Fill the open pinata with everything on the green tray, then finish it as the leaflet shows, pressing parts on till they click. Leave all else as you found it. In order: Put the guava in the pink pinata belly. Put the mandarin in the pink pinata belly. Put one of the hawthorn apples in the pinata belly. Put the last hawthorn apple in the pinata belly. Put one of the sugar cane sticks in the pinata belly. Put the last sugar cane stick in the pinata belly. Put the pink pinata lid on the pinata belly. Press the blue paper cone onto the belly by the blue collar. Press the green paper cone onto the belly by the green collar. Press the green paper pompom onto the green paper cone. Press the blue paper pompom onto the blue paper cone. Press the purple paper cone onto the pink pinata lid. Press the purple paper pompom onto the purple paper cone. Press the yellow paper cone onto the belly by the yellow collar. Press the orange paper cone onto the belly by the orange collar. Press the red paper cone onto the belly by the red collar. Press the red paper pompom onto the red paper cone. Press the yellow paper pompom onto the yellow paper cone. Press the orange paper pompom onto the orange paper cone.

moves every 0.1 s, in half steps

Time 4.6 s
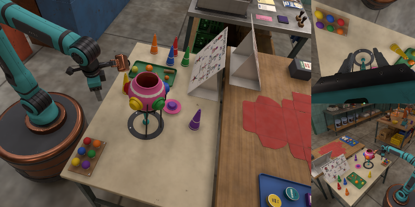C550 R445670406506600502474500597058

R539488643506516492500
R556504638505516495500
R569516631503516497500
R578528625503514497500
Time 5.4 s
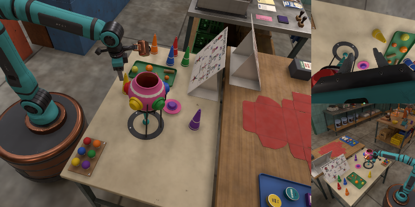C550 R466677444509600503489498599058

R574558617499512502500
R568562619499512502500
R562564620499512502500
R552564623499512502500
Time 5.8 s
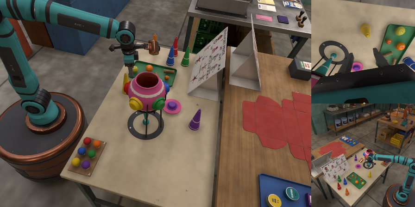C550 R477687462507600501496500600058

R545568627499512502500
R532568630501512502500
R521570631501514504500
R507570630501516504500
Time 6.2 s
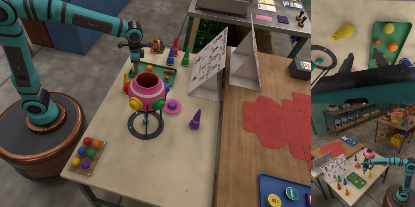C550 R482696479506600500502500600058

R495570631502518506500
R482566629502520506500
R469560622502520506500
R465550604502518506500
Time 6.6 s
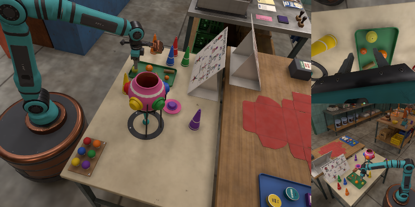C550 R480708501502600499513501599058

R467540581502514506500
R475526554503510503500
R485512529502506501500
hold
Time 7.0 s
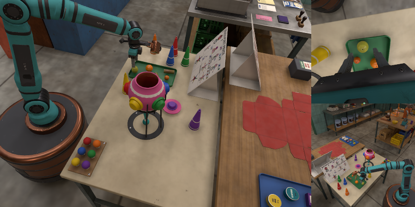C550 R476712510500600500518500598058

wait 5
R498496499
hold
hold
hold
hold
R498510499
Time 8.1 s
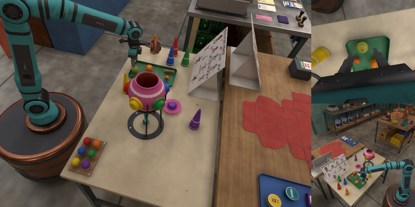C550 R476712510500600500519500598058

R499524496
R499544496
R501560496
R499562496
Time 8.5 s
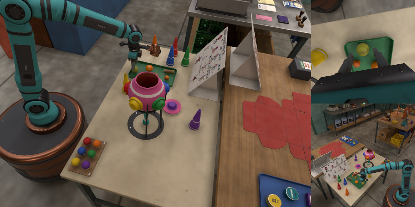C550 R476719510500600500519500598058

R499558498
R498544499
R498532499
hold
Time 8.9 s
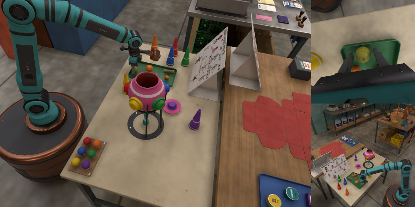C550 R476726509500600500519500598058

hold
hold
R498500501500500500497
R498498501500500500496
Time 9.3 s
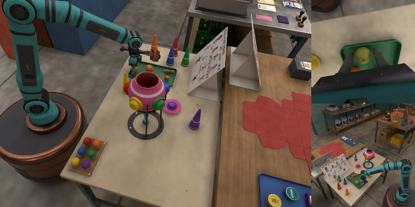C550 R476727509500600500519500598057

hold
R500498500500500500497
hold
R500498500500500500497
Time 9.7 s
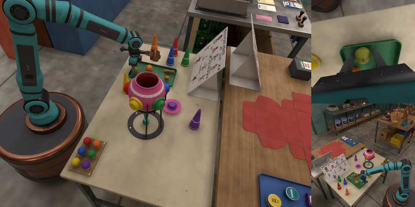C550 R476727509500600500519500598051

hold
R498498499500500500497
hold
R498498499500500500497
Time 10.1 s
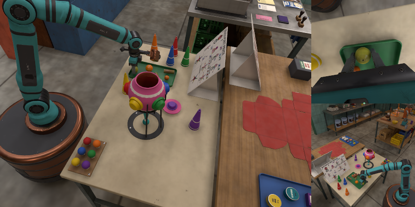C550 R476727509500600500519500598043

hold
R498496501500500500497
hold
hold
hold
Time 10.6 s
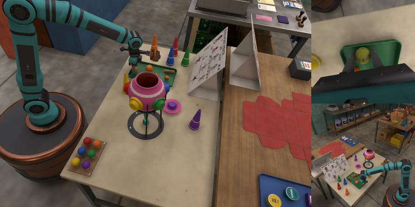C550 R476727509500600500519500598041

hold
R499482498
R499464498
R499438496
R498420494
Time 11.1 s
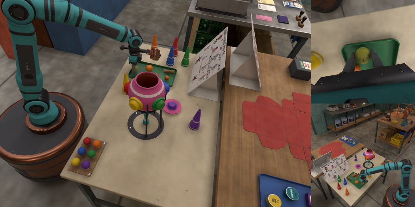C550 R476723509500600500519500598041

R499420490500502500500
R498432486
R499456488
hold
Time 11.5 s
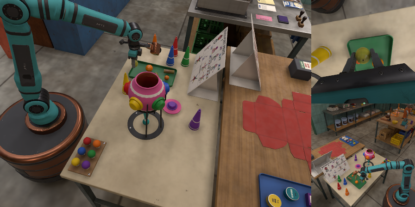C550 R476713508500600500519500598041

hold
hold
hold
R501482489
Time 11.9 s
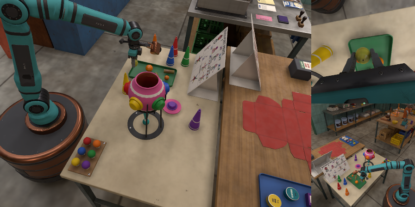C550 R476712507500600500520500598041

R504466476499502498500
R506442453499504498500
R510424433500506500500
R513412414500508500500
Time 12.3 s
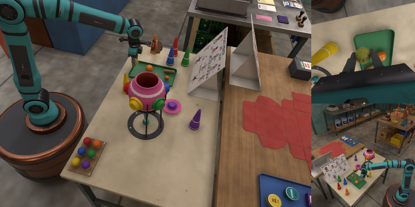C550 R478703500500600500522500598041

R518404400500510500500
R520400394500510500500
R521396389500510500500
R521396391500510500500
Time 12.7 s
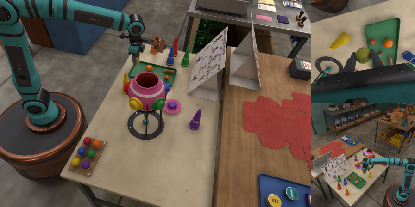C550 R481688484500600501527499596041

R522394393499510498500
R521392396498510499500
R521390396498510499500
R519388398498510499500
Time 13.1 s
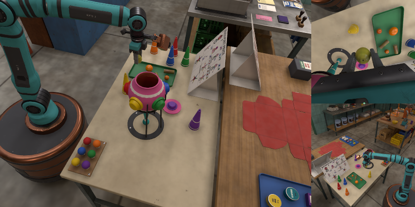C550 R485672468501600500532499595041

R519388398499510498500
R517388398499510498500
R517388397500510500500
R518392394498510501500
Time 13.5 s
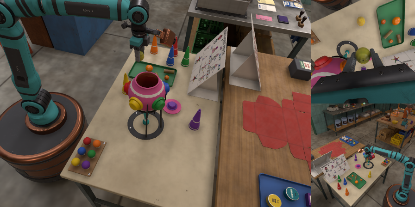C550 R488655452501600501537499593041

R518396392498510501500
R520404385498510499500
R520416379498512499500
R524436370498512501500
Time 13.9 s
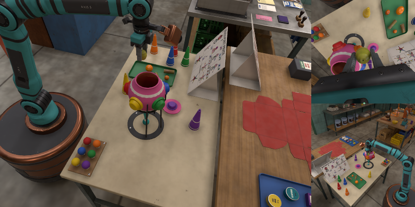C550 R491641434502600500543499590041

R529458364499514502500
R530480366501514502500
R530500375501512502500
R522510395500510500500
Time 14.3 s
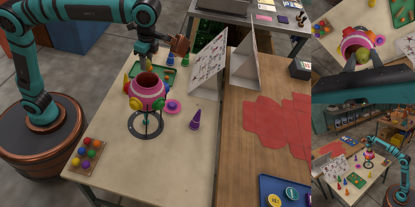C550 R496638414501600501549499587041

R514512420498508501500
R508508450
hold
hold
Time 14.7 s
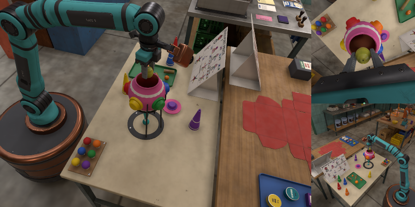C550 R498640406500600500551500586041

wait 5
R497496503
hold
hold
R491510504
R489526507
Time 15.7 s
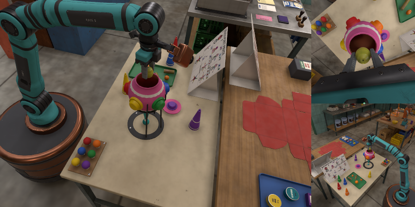C550 R498640406500600500551500586041

R487550507
R489568507
R493582504
R495590503
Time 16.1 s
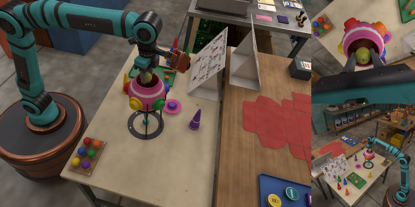C550 R497649407500600500551500586041

R496590501
R496584501
R496570501500500500500
R496554501
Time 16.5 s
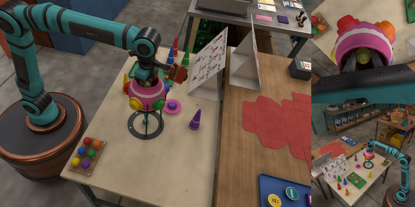C550 R496663407500600500551500586041

R497534503
hold
hold
R498498501
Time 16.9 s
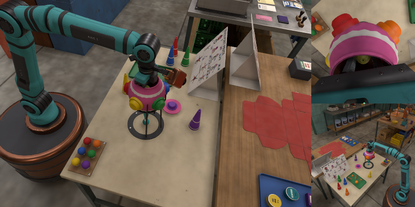C550 R496668407500600500551500586041

hold
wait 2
R498496501500500500505
hold
hold
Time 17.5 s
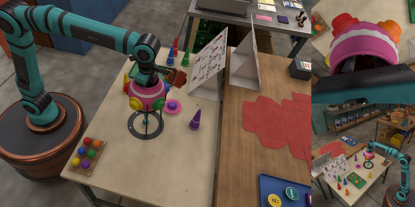C550 R496668407500600500551500586046

hold
R497494503
R497480503
R497458503
R498424501
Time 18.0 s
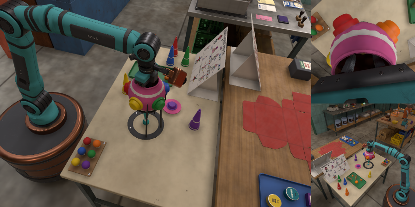C550 R496666407500600500551500586046

R498394501500500500505
R498370507
R497364519500500500504
R497388559498502501500
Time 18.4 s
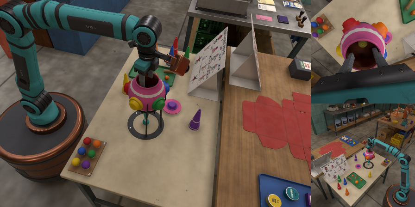C550 R496648407500600500551500586056

R496422598498504501505
R495462631498506501500
R495494648498506501504
R495522650498506501500
